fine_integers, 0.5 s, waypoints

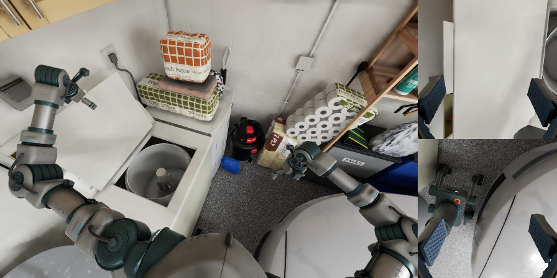R 480 -197 1132, 0 0 -100, 32 -95 0, 96. L 406 758 1379, 36 45 -81, 0 -87 -49, 96. Base. Head 20 52. Camera 56 30 1844, 58 21 -79, 34 -94 0
48045,-19736,113172,-30973,-5016,-2,9600,40618,75830,137872,-25954,1287,-4870,9598,0,0,0,3489,9084

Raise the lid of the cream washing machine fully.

48074,-19649,113175,-30983,-5021,-4,9600,40009,68342,137777,-26074,1294,-4882,9600,0,0,0,3485,9083
